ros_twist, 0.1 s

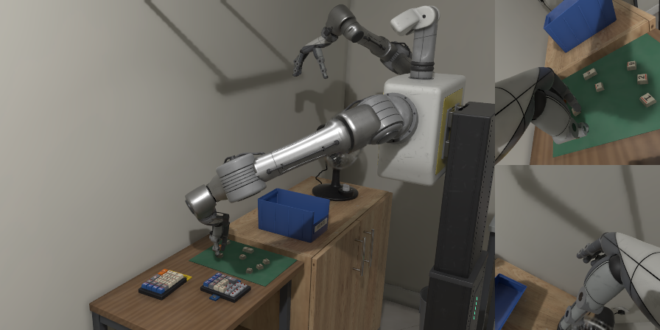R 535 -256 1382, 0 0 -100, 100 -6 0, 104, tips 9 -10 133, 25 112 135, 7 113 135, -11 113 131. L 583 254 856, -1 2 -100, -20 98 2, 11, tips 15 -31 134, 16 -70 136, 7 -47 80, -11 -44 71. Base. Camera -365 1536 1647, 52 -80 -30, -83 -55 1

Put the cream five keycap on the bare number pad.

right_twist: {linear: {x: 0.003, y: -0.005, z: -0.002}, angular: {x: 0.00, y: 0.00, z: 0.00}}
right_gripper: {position: 0.104}
right_thumb: {thumb_x: 0.000, thumb_y: 0.000, thumb_z: 0.000}
right_index: {index_x: 0.000, index_y: 0.000, index_z: 0.000}
right_middle: {middle_x: 0.000, middle_y: 0.000, middle_z: 0.000}
right_ring: {ring_x: 0.000, ring_y: 0.000, ring_z: 0.000}
left_twist: {linear: {x: 0.051, y: -0.077, z: -0.075}, angular: {x: 0.00, y: 0.01, z: 0.08}}
left_gripper: {position: 0.012}
left_thumb: {thumb_x: 0.000, thumb_y: 0.000, thumb_z: 0.000}
left_index: {index_x: 0.000, index_y: 0.000, index_z: 0.000}
left_middle: {middle_x: 0.000, middle_y: 0.000, middle_z: 0.000}
left_ring: {ring_x: 0.000, ring_y: 0.000, ring_z: 0.000}
cmd_vel: {linear: {x: 0.000, y: 0.000}, angular: {z: 0.00}}
